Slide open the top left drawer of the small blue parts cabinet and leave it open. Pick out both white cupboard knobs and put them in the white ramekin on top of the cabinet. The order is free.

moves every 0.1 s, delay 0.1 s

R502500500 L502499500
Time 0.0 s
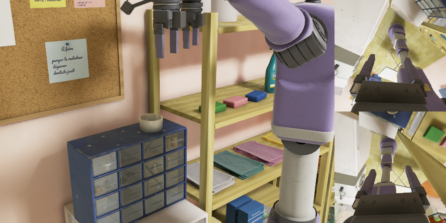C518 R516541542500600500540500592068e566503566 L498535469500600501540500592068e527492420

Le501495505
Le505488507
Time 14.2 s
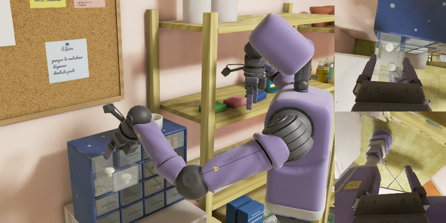C518 R567591547501600500540500592068e601571583 L458613504457576549574499567062e513606447

L499499501501500501500
hold
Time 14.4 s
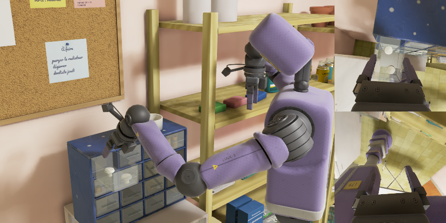C518 R568591547500600500540500592068e601571583 L457613505457575549574499567062e513605447

hold
hold
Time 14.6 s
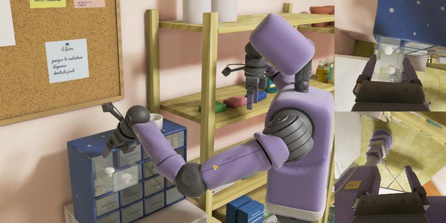C518 R568591547500600500540500592068e601571583 L457613505456575550574499567062e513606447

hold
L501500499500500500481
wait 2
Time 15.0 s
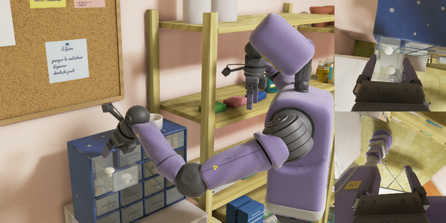C518 R568591547501600500540500592068e601571583 L457613505456575549574499567062e513606447

hold
hold
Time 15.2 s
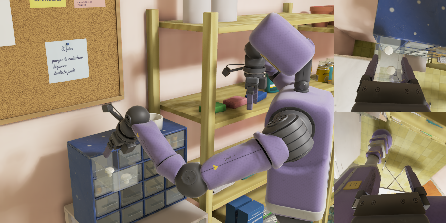C518 R568591547500600500540500592068e601571583 L457613505456575549574499567043e513606447

hold
L501500499
L499507501500499500500
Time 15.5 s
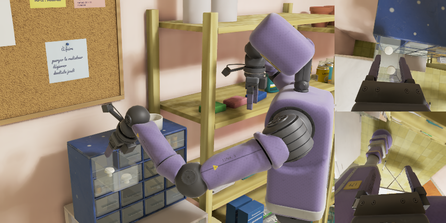C518 R568591547500600500540500592068e601571583 L457613505456575549574499567043e513606447

L496515503
L494522506500499501500
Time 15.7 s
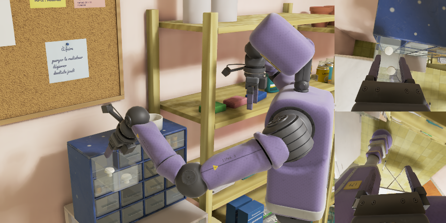C518 R568591547500600500540500592068e601571583 L456616506456575549574499567043e514607448

L493527508
L493528508
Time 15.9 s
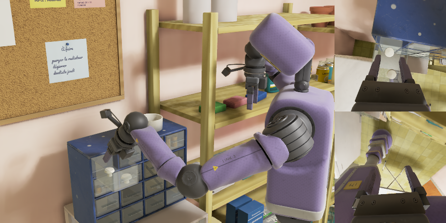C518 R568591547500600500540500592068e601571583 L454621507455575549573500568043e514608450

L494525507
L496519505500500500500
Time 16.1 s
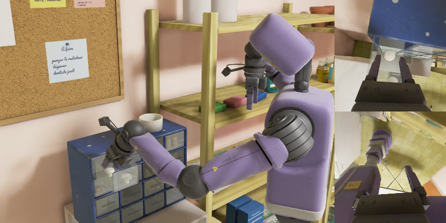C518 R567591547500600500540500592068e601571583 L452628509455575548573500568043e515609452

L498513503
L500506500
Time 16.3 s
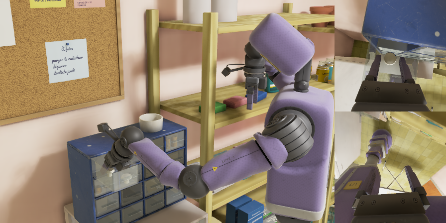C518 R568591547500600500540500592068e601571583 L451632511455575548574500568043e515610453

L501501499
hold
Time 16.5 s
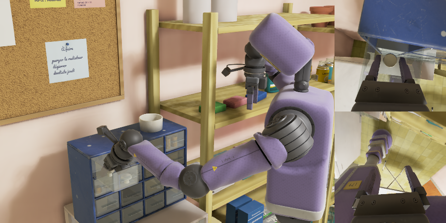C518 R568591547500600500540500592068e601571583 L451633511455575548573500568043e516610454

hold
L501499498500500500482
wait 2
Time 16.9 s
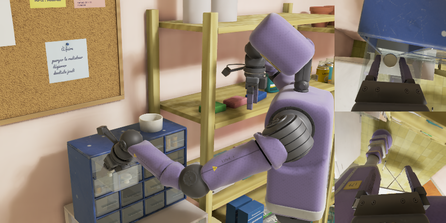C518 R568591547500600500540500592068e601571583 L451633511455575548573500568043e515610454

hold
hold
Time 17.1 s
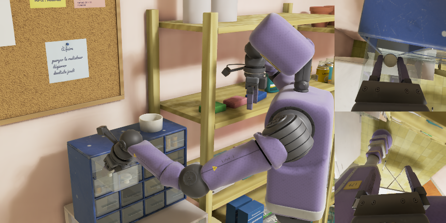C518 R568591547500600500540500592068e601571583 L451633511455575548573500568031e515610454

hold
L502498498
L504492496500500500490
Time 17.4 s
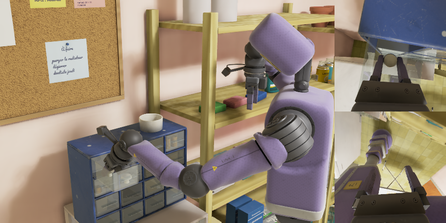C518 R568591547500600500540500592068e601571583 L451633511455575548573500568031e515610453

L506483494
L509472490
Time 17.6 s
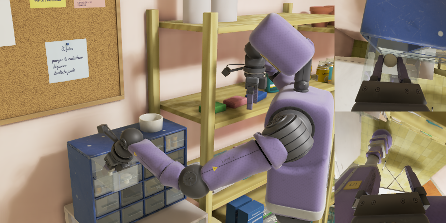C518 R568591547501600500540500592068e601571583 L452629510455575548573500568031e515609452

L512464489
L516465504501501500500
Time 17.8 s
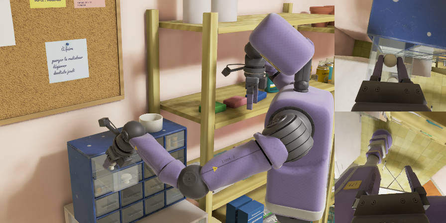C518 R568591547501600500540500592068e601571583 L454622508455575548573500568030e514608450

L518470521502501501500
L520475535502502502500
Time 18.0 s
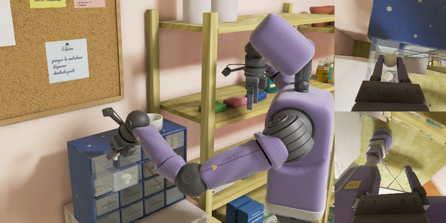C518 R568591547500600500540500592068e601571583 L458615512455574549574500567030e513606452

L521479543502503502500
L520480546503503502500
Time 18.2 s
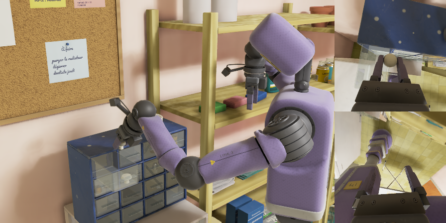C518 R567591547501600500540500592068e601571583 L461611519455573551575500566030e513605455

L520481545503503502500
L521483544503503502500
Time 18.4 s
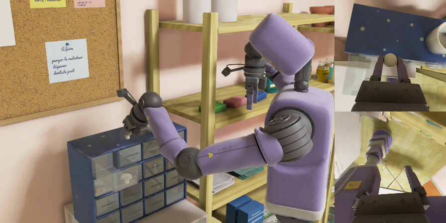C518 R568591547501600500540500592068e601571583 L466606533455571554577500564030e514601466

L521486545503502502500
L521490545503502502500
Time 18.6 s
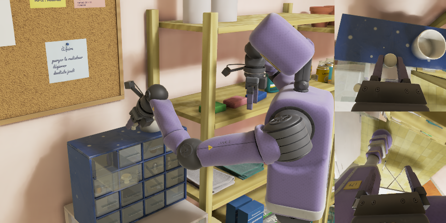C518 R568591547500600500540500592068e601571583 L470603544455570556578500563030e516598474

L522494545503503502500
L520497543503503502500
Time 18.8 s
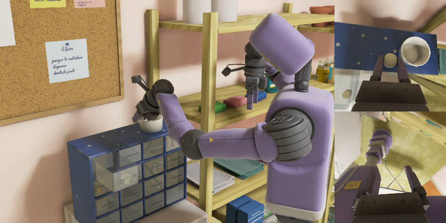C518 R568591547500600500540500592068e600571583 L475602554455568558579500561030e519594481

L518498538502502502500
L514499526502502501500
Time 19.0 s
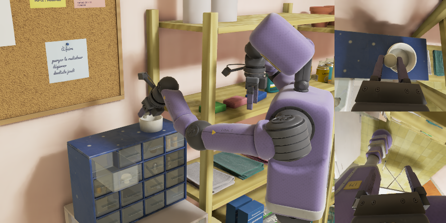C518 R568591547500600500540500592068e600571583 L477602562455567559580500560030e521592485

L509499514
L504499504
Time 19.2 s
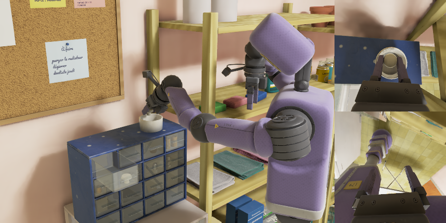C518 R568591547500600500540500592068e600571583 L480601568455566560581500559030e525588491

hold
hold
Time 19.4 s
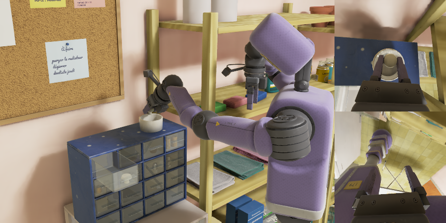C518 R568591547500600500540500592068e600571583 L480602569456566561581500559030e525587491

hold
hold
hold
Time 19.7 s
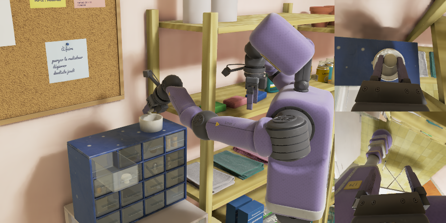C518 R568591547500600500540500592068e600571583 L480602569456566561581500559030e525587491

hold
L502499495
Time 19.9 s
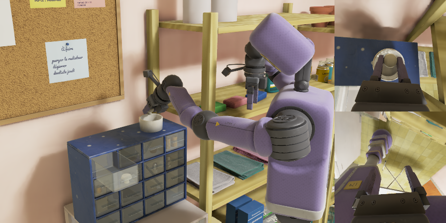C518 R568591547500600500540500592068e600571583 L480602569456566561581500559030e525587491

hold
L502500496
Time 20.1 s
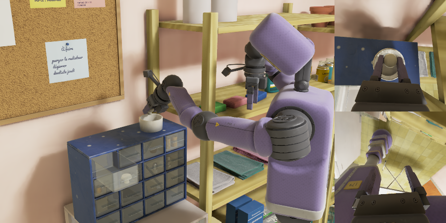C518 R568591547500600500540500592068e600571583 L480602568456566561581500559030e525588491

hold
hold
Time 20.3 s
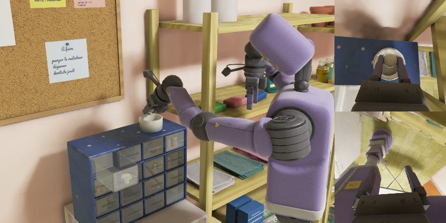C518 R568591547500600500540500592068e600571583 L480602568456566561581500559030e525588491

L501506499
L500514500499500500500
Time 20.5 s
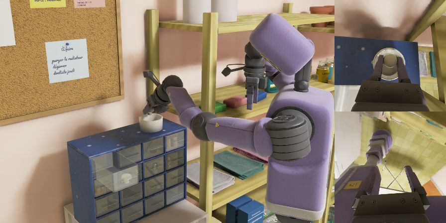C518 R568591547500600500540500592068e600571583 L480602568456566561581500559030e525588491

L500519501
L500521501499500499500
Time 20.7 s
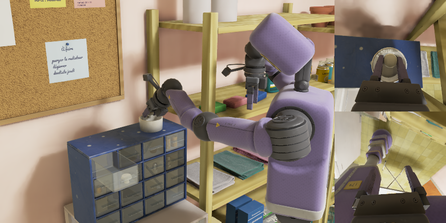C518 R568591547500600500540500592068e600571583 L479607570456567560581500559030e527589492

L500517500
L501511498
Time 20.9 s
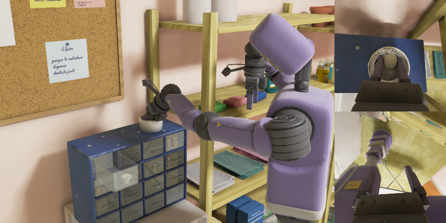C518 R568591547500600500540500592068e600571583 L479612571456567559581500559030e528588493

L502505497
hold
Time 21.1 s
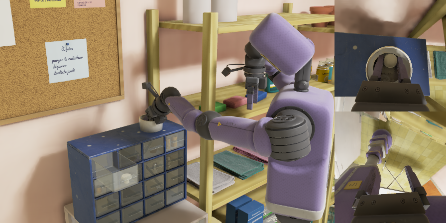C518 R568591547500600500540500592068e600571583 L479613571456567559581500559030e528588494

hold
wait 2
L503499495
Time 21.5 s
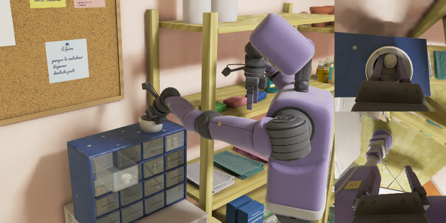C518 R568591547500600500540500592068e600571583 L479613571456568559581500559030e528588494

hold
hold
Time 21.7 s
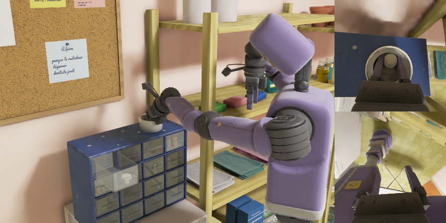C518 R568591547500600500540500592068e600571583 L479613571456568559581500559030e528589494

hold
L503498496500500500510
L503498496500500500504
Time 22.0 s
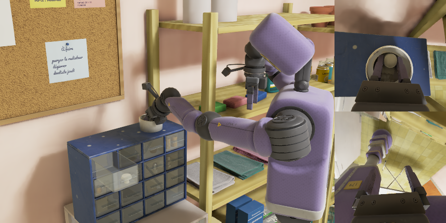C518 R568591547500600500540500592068e600571583 L479613571456568559581500559030e528589494

L503495495
L503489494
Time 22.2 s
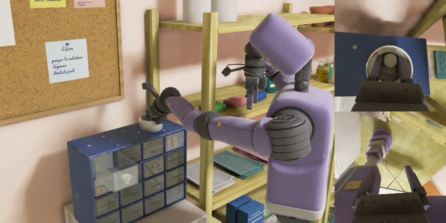C518 R568591547500600500540500592068e600571583 L479613571456568559581500559039e528589493

L503480489500501500494
L503471482499501499500
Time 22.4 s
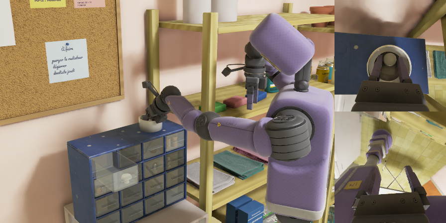C518 R568591547500600500540500592068e600571583 L479610570456568559581500559031e526589492

L498475470497500496503
L492488458494500494500
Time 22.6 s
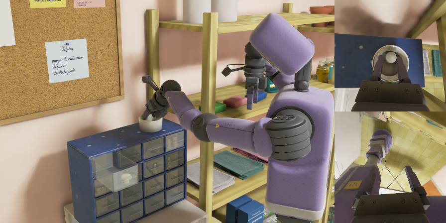C518 R568591547500600500540500592068e600571583 L479603566458569559581500559031e523589489

L488499452493500492500
L486504450492500491500
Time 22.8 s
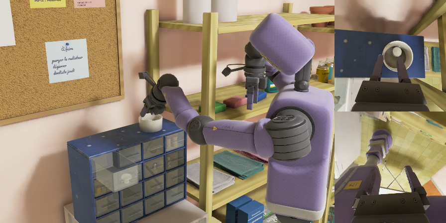C518 R568591547500600500540500592068e600571583 L477602556461574555581499559034e519591483

L486507450492500491500e484499476
L486509451492500492500
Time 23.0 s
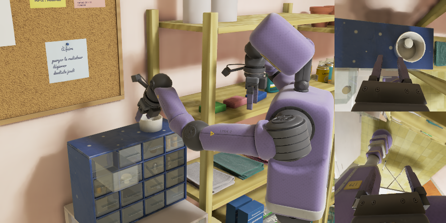C518 R567591547500600500540500592068e600571583 L475603548465578552581497559034e518592480

L487511450491500492500
L487512450491500491500
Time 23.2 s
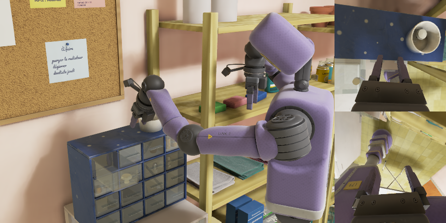C518 R568591547500600500540500592068e601570583 L471605535472584546581495559034e513592472

L487513451492500491500
L487514451492500491500
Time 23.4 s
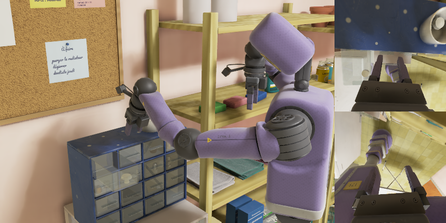C518 R568591547500600500540500592068e601571583 L468608524478589541580493559034e512593467

L487513453492500492500
L489511457493500493500
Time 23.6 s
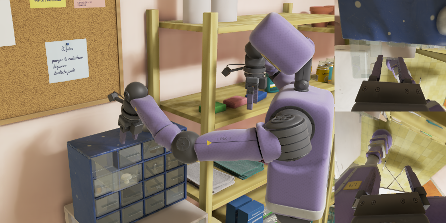C518 R568591547500600500540500592068e601571583 L465611514484592535580491560034e510592462

L492509466494500494500
L495505477496500496500
